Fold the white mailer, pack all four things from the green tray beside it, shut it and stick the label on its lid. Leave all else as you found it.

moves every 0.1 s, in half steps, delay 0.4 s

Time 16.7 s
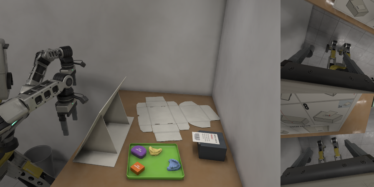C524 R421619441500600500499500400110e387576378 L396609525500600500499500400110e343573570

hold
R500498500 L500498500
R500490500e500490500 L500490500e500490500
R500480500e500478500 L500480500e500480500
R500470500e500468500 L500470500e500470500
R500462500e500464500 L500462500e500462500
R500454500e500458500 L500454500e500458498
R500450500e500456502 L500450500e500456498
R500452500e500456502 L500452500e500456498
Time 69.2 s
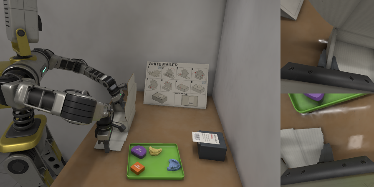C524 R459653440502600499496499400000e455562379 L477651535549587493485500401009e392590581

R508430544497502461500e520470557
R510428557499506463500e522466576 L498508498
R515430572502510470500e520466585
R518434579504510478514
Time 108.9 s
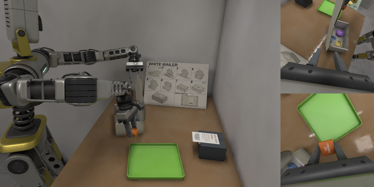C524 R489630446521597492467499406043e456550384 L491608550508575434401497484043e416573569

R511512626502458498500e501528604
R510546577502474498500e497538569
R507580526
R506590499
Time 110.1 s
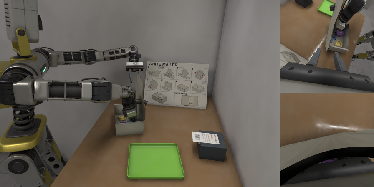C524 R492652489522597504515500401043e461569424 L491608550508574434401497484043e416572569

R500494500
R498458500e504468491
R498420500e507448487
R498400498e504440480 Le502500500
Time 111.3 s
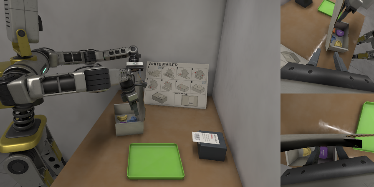C524 R491623482521597511542501409049e462552412 L491608550508574434401497484043e416573570

R522458461502430500500e490496468
R535466476502430500500
R543472488502428500500
R548478493502428498500
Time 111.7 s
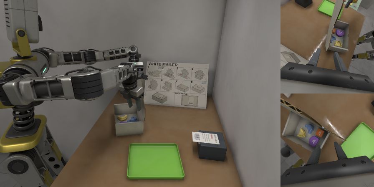C524 R492611469512597522581503442045e459550392 L491607550508574434401497484043e416573570

R548482495502434498500
R531490498502458498500
hold
hold
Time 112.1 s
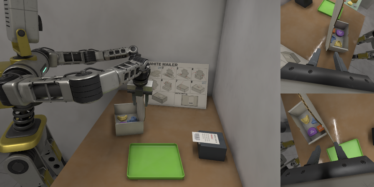C524 R500603465498596527599504491045e458551390 L491608550508574434401497484043e416572570

hold
R496528511498502498489 L501522482500500498491
R490554520499502496481e503514505 L503542464501502496483
R490556520500500498500 L505544464
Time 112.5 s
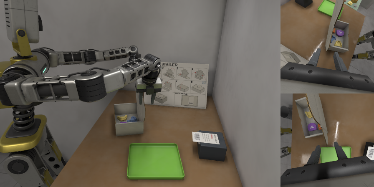C524 R505601464492596527599503516045e460552396 L491608550508575434401497484043e416572570

R495540513502500500492 L505530472500500500492
R499524506 L503518482
R500512502500500500482 L502510490500500500482
hold
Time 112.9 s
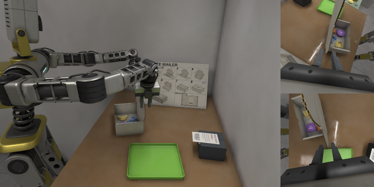C524 R503609467494596526599502515026e461554397 L491613545509575434401498485026e415576570

R498502502500504500500 L498502498500496500500
R491502502500520500500 L493502497500478500500
R484502501498540498500 L485504495500460498500
R477502504498552498500 L477504492502448498500
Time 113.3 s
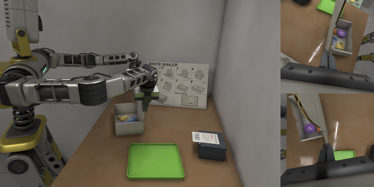C524 R503613468494596527599502515002e461557397 L492616542509575434401498485002e415578569

R472502507500564498500e492478476 L476504487502436498500
R470502509500572500500e493472484 L475504483502430500500
R471504513500572500500e496472499 L475504479500428500500
R475504516500570500500 L478506477500432500500
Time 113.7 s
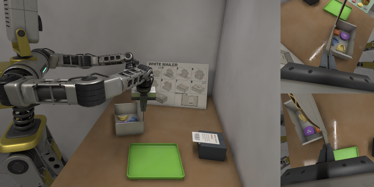C524 R501613468501596528600501495002e460556394 L489616541523575438406500465002e408581575

R476504518500570500500 L481506474500434500500e475520503
R477504522500572500500 L485506471500432500500e500556480
R481504525500574500500 L490506468500428500500e522582457
R483504527502576500500 L494506468498426500500e546580440
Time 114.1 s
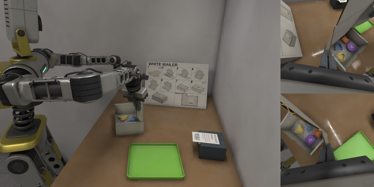C524 R495613470516596524585499447002e459551391 L484616538553574458437501423002e390582586

R487504528502576500500 L498506469498424500500
R489504526502568500500 L501506472496434497500
R490504519503550496500 L500506480497452495500
R488510510504528489500 L496512489501474486500
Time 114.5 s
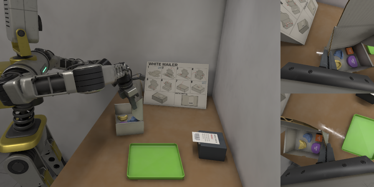C524 R491613474528595513544499410002e459546397 L481617532568573491485501401002e388591582

R480518500505508474500 L487520495503492474500
R473528493505498462500 L480530500507502461500
R469536492505492454500e501504515 L475536501511506453500
R469540490503490452500e502512531 L477538504511508451500
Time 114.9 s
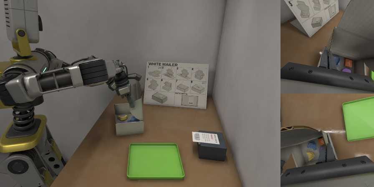C524 R488614479535594502502501400002e460545408 L481617526569570520528499404002e400602569

R471542490501490451500 L478538506513508452500
R479534492499490461500 L483532505513508462500
R487522495500494478500 L491520504510506478500
R494510497500496492500 L498510502506504491500e493496505
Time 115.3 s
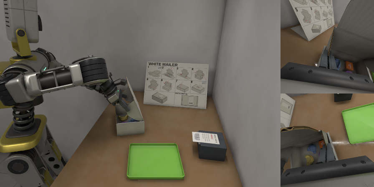C524 R483619478563578506505504400002e460544410 L476622526588543521525495403002e388608571

hold
hold
R498500500502500502518 L500502500
R496498499
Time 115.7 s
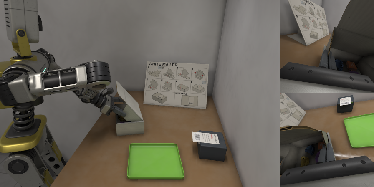C524 R479625477580559511512502401002e461550418 L473628526597518517518497402002e375612573

R484488499
R472474495498496502500
R463456483488480508500e491446470
R463440469476460518500e479410431
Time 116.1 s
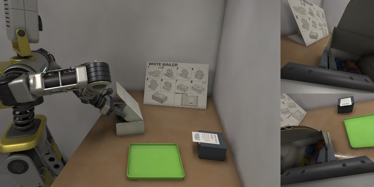C524 R478625476580559511513502401018e461551418 L473628526597517517518498402002e375611573

R478438463467446524500
R494442466462438527514
R504446480465438526500e441410415
R507446497469446523500e444422455
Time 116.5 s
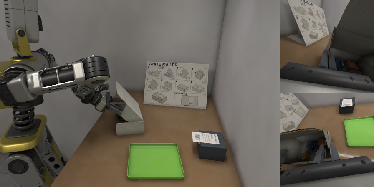C524 R472618474576563516523497403020e460545415 L473628526597517517518498402002e375611573

R511446508472450519513e455444477
R513450515472450521500e478476490
R518454524472450521500e510512500
R518460532471448523513e534540515
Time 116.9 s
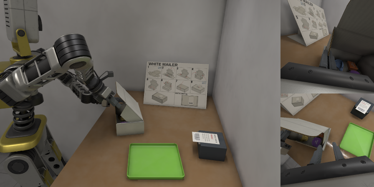C524 R471606468553581526564482425034e451525394 L473628526597518517518498402002e375611573

R523478549469446523500e544544557
R531498573467444522500
R532512588467444522510
R524522588469446523500
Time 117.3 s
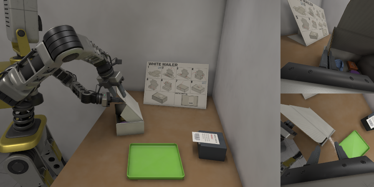C524 R474594472531592523588482457059e446519392 L473628526597517517518498402002e375611573

R507530569476456518500
R485536534488476508500
R473536505
R473544493e502500490
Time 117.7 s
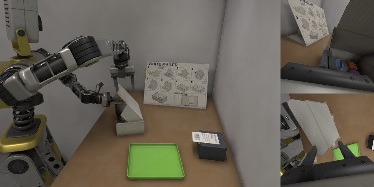C524 R480594488506600507600494499070e455529411 L473628526597517517518498402002e375611573

R481550494e503506494
R493550497
R502548498
R512544500
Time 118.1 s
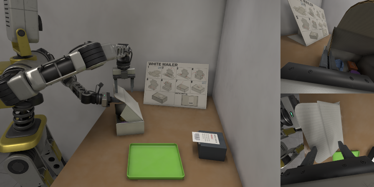C524 R476601494499600500599501515070e456536426 L473628526597517517518498402002e375611573

R520542502500500498497
R526536503
R528530503501502496492
R528522503501502492500
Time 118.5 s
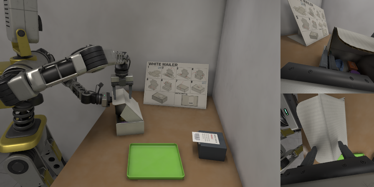C524 R475611494499600500599501515070e457538426 L473628526597517517518498402002e375611573

R526516501502500488485
R520510500503500482500
R514508501501502482490
R510504500501502484490
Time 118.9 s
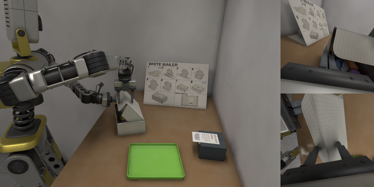C524 R479617495500600500599500515060e458543428 L473628527597518518518498402002e375611573

R504504501502500490495e496486499
hold
hold
L500500500500500500514
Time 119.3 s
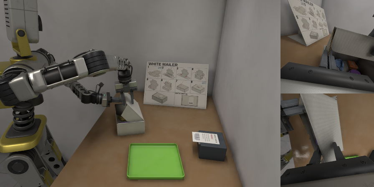C524 R482618495510599501598490515036e458543428 L473628526597518518518498402002e375611573

L498500500
L490498498500498500500
L474496497
L449492492
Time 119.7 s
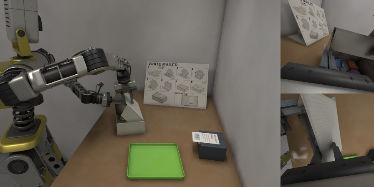C524 R482619495513599502598487515032e458541428 L473628526597518517518498402002e375611573

R502504498501500496500 L427488488
R500510498503500486500 L416486490
R498518498504500476500 L423486500502502502500e459474525
R493526497504500468500 L464490516512516514500
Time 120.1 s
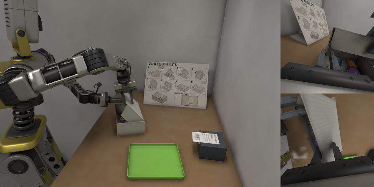C524 R482619495513599502598487515032e458541428 L469627526597518518519498402016e374611573

R489532496505500462500 L509496530521532528500
R487536495506500458500 L528498536526538535500
R487536495506500458500 L526498534527538538500
R489536496506500460500e496518534 L525498527525538537500
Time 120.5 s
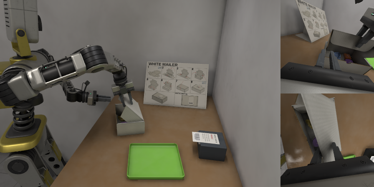C524 R481620495525597504595474515032e457539427 L452625524597520516517500401016e364609577

R491532496506500467510e506538522 L524498523523538537497
R489522496503500496500e511530496 L523498517525538537500
R487510495497500528510 L522496512526536535500
R485504495493500546500 L523498508525538537500
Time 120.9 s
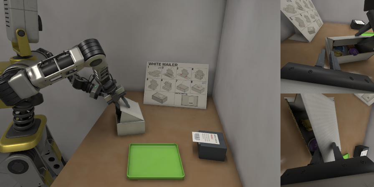C524 R478627494554584508583446514032e454535433 L457624531590543496487520403016e364589588

R486502497493500548508 L524498504525540537500
R484502499493500548500 L524496503525540537500
R486500499494500544509 L522496504527540540500
R484506497494500542500 L522496504527540540500
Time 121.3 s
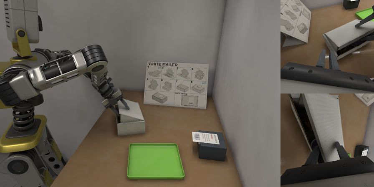C524 R475630494551586508585448514053e456540433 L462623535573567484455529416013e368577592

R484512497494500540503 L522494504525540537500
R484516497493500535500 L521494506526540535500
R488518498495500528500 L521492508528540536500
R493520497497500518500 L522490510527538538500
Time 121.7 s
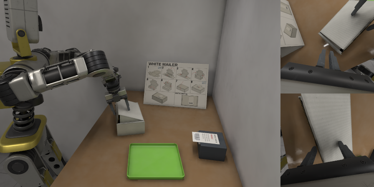C524 R472630493521598503597479515071e458543427 L468622536545587482425526440013e382574590

R496522497498500510500 L522490512526536535500
R498516498499500506500 L515492509518526524500
hold
R500494498e498488500
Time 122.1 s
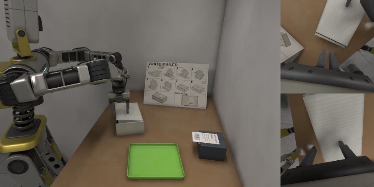C524 R470633493498600500599502516074e460551427 L472620538515598491406512469013e401572582

R500480498e498482498
R500454498e497470493
R500436498
R500450500
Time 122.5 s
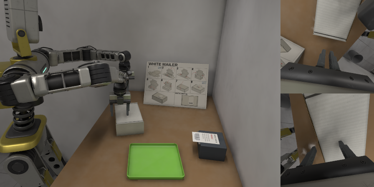C524 R469635493495600499599505516074e460554427 L475619539500600500401500485013e412568574

R500478500
hold
hold
hold
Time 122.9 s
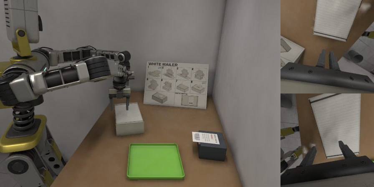C524 R469624493495600499599505516074e459548426 L475619539500600500401500484013e412568575

hold
hold
L502500500
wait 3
R552508471503502474493 L517500475
R603514442506502448486 L536500450
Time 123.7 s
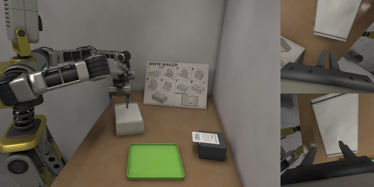C524 R469623493495600499599505516074e459546426 L475619539500600500401500484013e412568575

R622514426508502438500 L543500437e548490450
R620512427508502438492 L542500439e545494447
R619510431508502438500e505506444 L540500442e545498445
R619510431508504438493e510544437 L537500446
R617510429508504438500e510570429 L525498464
